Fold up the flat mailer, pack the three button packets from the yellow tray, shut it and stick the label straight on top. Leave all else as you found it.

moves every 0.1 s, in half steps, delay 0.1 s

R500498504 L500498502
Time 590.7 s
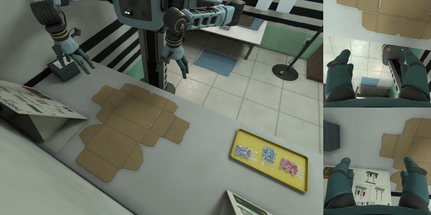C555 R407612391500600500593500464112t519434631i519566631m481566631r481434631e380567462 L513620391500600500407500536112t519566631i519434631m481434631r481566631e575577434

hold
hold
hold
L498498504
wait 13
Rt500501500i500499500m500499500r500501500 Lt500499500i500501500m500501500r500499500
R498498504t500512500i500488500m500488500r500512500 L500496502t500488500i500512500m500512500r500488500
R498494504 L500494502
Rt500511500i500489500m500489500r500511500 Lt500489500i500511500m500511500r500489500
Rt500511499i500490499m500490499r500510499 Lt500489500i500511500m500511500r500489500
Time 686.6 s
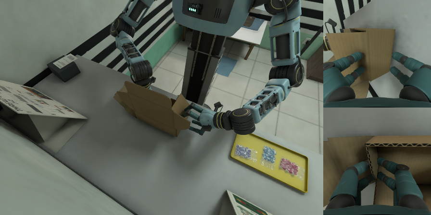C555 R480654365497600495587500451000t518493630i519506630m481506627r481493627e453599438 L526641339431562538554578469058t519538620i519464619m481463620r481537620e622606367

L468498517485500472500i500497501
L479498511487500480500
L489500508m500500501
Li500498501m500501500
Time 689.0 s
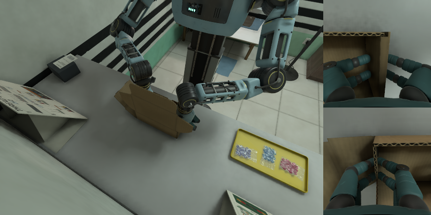C555 R480654365497600495587500451000t518493630i519506630m481507628r481493627e453599438 L524656341504600507587500451024t519521609i519482607m481481607r481521608e597601357

L510518497504500498500t500498499i500504500m500504500r500497499
Rm500480488r500520489 L511514496t500497499i500504499m500505499r500497499
Li500504499m500505499r500497499
Li500504499m500505499r500496498
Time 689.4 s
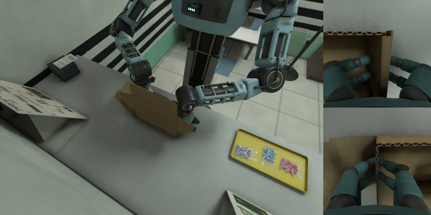C555 R480654365497600495587500451000t518493630i519506630m481507628r481493627e453599438 L525657341505600509587500451019t518519608i519484606m481483606r481519607e596601357

Lt500498499i500505499m500506499
Lt500497498i500505498m500507498r500495497
Li500506498
Lm500508498r500494497
Lt500496498i500507497m500508497r500493497
Lm500509497
Li500508496m500509496r500492496
Rt501522486i500467474m500476484r500523485 Lt500495497i500509496m500510496
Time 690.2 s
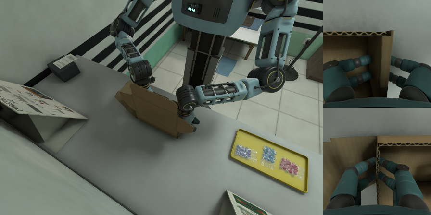C555 R480654365497600495587500451000t518493630i519506630m481507628r481493628e453599438 L525657341504600509587501450018t518518607i519484606m481484606r481518607e596601357

Rt501523485i500465471m500474482r500525483 Lr500491495
Rt500524485i500464471 Li500510495m500511495
Lt500494497r500490494
Rt500523486 Lt500494496i500511494m500512494
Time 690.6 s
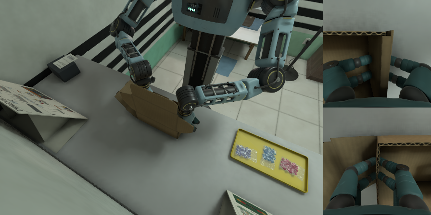C555 R480654365497600495587500451000t519494629i519506630m481506627r481494627e453599438 L525657341504600509587501451017t518518607i519485606m481484606r481518607e596601357

Lr500489493
Lt500494496i500511494m500513494
Lt500494496r500489493
Lt500494496
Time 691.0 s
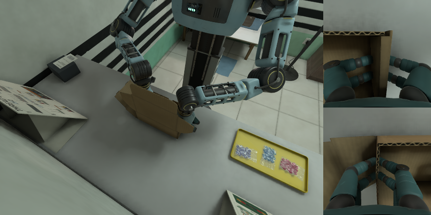C555 R480654365497600495587500451000t519493629i519506630m481506627r481494627e453599438 L525658341505600509587500451012t519516607i519488604m481487604r481516606e597601357

Li500507497m500507497
Lt500495496r500492495
Lm500505498
Lt500496495r500492495
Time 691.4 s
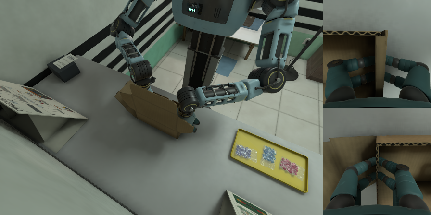C555 R480654365497600495587500451000t519493629i519506630m481506627r481494627e453599438 L526658341505599509587500451005t519513606i519492603m481492603r481512604e597601357

Li500506497m500506497
Lt500495495r500491495
Lt500496496i500505497m500505497r500493496
R503504501 L502502499t500499499i500501499m500502499r500498499
L502498499498500501500t500501500i500499500m500499500r500501500
R504504500 L501482497489500506500t500503500i500497500m500497500r500503500
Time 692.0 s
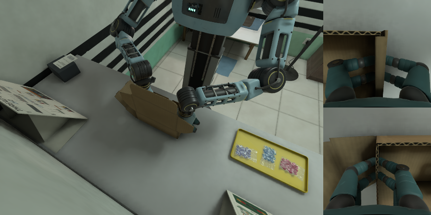C555 R480654365497600495587500451000t519493629i519506630m481506627r481494627e453599438 L526658340505599509587500451006t519513606i519491603m481491603r481513604e597601357

R506504499 L499462494482500512500t500505500i500495500m500495500r500505500
L499434494488500520500t500511502i500486503m500486503r500511504
L499414498498500526500t500508502i500486505m500486505r500510505
L498404501511500533500r500507504
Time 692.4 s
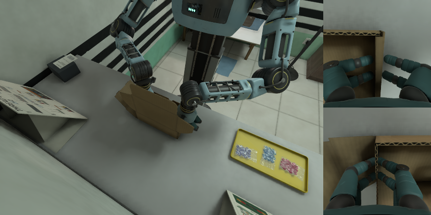C555 R480654365497600495587500451000t519493630i519506630m481506627r481494627e453600438 L526652340499600502587502451022t519521608i519483605m481483605r481520606e600601356

L492406507518500538500t500502501i500495503m500495503
L478424514525500541500t500501501i500498502r500501501
L462446523526502543500m500499501
L455474527523502538500
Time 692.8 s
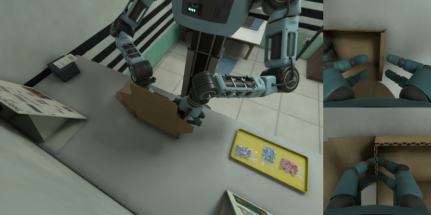C555 R480654364497600495587500451000t519493630i519506630m481506627r481494627e453600438 L523639341479597511585523452033t519525609i519476609m481476609r481525609e607600355

L459498525516500530500
L471516518
L485526510
L492532507
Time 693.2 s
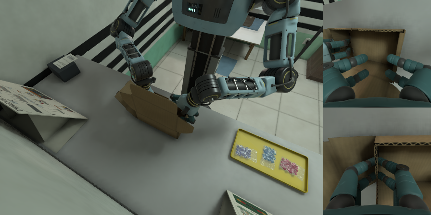C555 R480654364497600495587500451000t519493630i519506630m481506627r481494627e453600438 L517638344465592519580540455034t519525609i519475609m481475609r481525609e607602358

L496534505501500502500
L496536505
L497534504
L497530504r500502501
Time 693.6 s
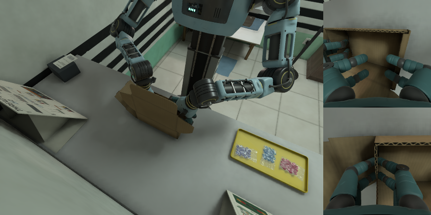C555 R480654365497600495587500451000t518493630i519506630m481506627r481494627e453599438 L516643345465592519580540455032t519523607i519475609m481475609r481523608e607603359

L497524504t500503502
L499516503t500504503r500504503
L501508502
L501506502t500505504r500505504
